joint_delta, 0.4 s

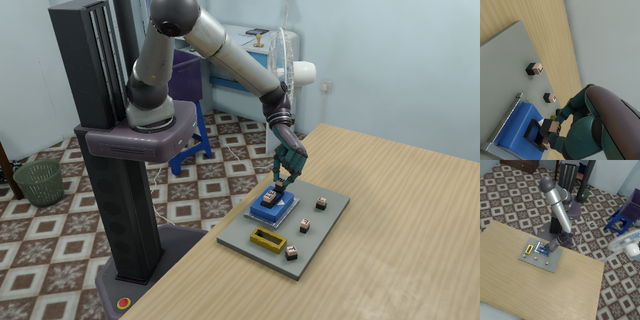R joints 42 45 56 118 78 -78 -98, 473 -136 862, -26 -58 -77, 91 -41 0, 5, tips 15 32 123, 16 60 125, 6 44 65, -10 41 58, -22 41 53. Torso joints 606. Camera 566 -907 1424, -21 81 -54, 97 24 -2

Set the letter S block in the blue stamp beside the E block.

R533488495549453538510495t501512497i502489496m500501498r500501499l500500499
